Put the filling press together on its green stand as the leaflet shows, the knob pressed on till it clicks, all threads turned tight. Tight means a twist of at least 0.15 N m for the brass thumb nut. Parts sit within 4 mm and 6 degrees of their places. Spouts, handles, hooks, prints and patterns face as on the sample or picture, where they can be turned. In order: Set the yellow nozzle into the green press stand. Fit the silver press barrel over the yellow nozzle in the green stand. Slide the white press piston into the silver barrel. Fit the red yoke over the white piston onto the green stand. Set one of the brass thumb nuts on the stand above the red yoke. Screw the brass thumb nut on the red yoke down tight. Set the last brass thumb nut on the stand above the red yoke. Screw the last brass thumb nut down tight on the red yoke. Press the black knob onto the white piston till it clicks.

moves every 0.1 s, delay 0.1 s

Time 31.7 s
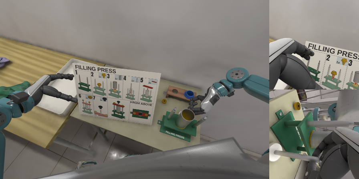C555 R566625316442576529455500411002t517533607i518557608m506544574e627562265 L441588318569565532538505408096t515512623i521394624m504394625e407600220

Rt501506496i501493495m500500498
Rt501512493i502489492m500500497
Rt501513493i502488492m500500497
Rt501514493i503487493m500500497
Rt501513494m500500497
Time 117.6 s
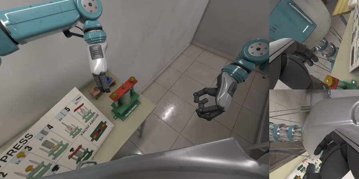C555 R553590298434575507483495402013t517527606i517567608m506543574e631546267 L473579319505600502472500596054t515487625i524419626m507418625e416530296

L470485499502482495500e459494478
L469487498503482494500e459495475
L468490497503483494500e459498470
L468492497504483494500
L468495496504483495500
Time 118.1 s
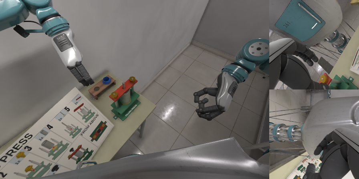C555 R553589298434575507483495402013t517527606i517567608m506543574e631546267 L457571319514599509443500582054t515487625i524419626m507418625e395528284

L468498495504483495500
L469500495505483495500
L469502495505482496500
L469504495505482496500
L469506494505483496500e478502459
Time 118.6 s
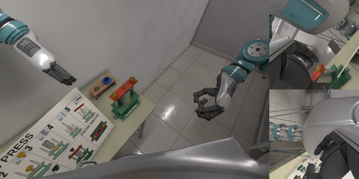C555 R553590298434575507483495402013t517527606i517567608m506543574e631547267 L441571317518596523420500561054t515487625i524419626m507418625e378531265

L470508494505483497500
L471510494505482498500
L472514495505482499500
L472517495505482499500
L473521495504482499500
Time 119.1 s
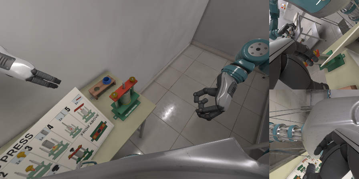C555 R553590298434575507483495402013t517527606i517567608m506543574e631546267 L425575315513592537405500532054t515487625i524419626m507418625e369533245

L474524496504482499500
L475529497503482500500
L476534497502482500500
L477542498501482500500
L479548499501484500500
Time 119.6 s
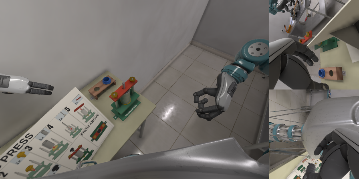C555 R553590298434575507483495402013t517527606i517567608m506543574e631546267 L411589314500590544400500500054t515487625i524419626m507418625e366536229

L483551500500487500500
L486553500499491500500
L490554500498495500500
L493554501497499500500
L495551501497502500500e504517523
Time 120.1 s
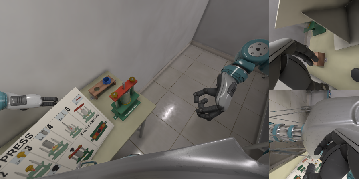C555 R553590298434575507483495402013t517527606i517567608m506543574e631546267 L403615313492590543402501480054t515487625i524419626m507418625e366541229

L497547501498503500500e505517522
L498535501499503500500
L500524499
L500512499
hold
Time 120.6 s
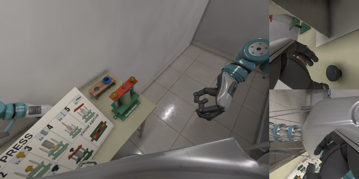C555 R553589298434575507483495402013t517527606i517567608m506543574e632546267 L401636313494592540401500483054t515487625i524419626m507418625e369549238

hold
hold
L500508501t500494500i500505500m500505500
L500517501
L500521500t500494500i500505500m500505500
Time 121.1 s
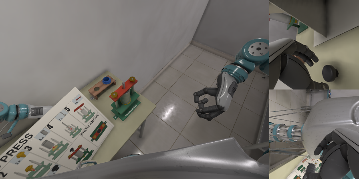C555 R553589298434575507483495402013t517527606i517567608m506543574e631546267 L401639314494591540401500483050t515485625i524421626m507420625e369550238

L500518500t500495500i500506500m500505500
L500510500t500496500i500506500m500505500
L500504500t500496500i500506500m500505500
Lt500496500i500506500m500505500
Lt500495500i500506500m500505500
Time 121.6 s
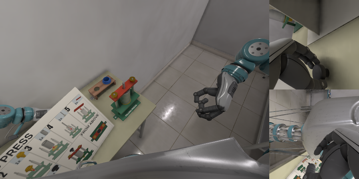C555 R553589298434575507483495402013t517527606i517567608m506543574e631546267 L401645314494591540401500483035t515479625i524429626m506428625e371555240

Lt500500499i500501499m500505500
Li500500499m500505500
Lt501491498i500506498m500502499
Lt502475494i499513497m500508497
Lt503468491i498516496m499511495
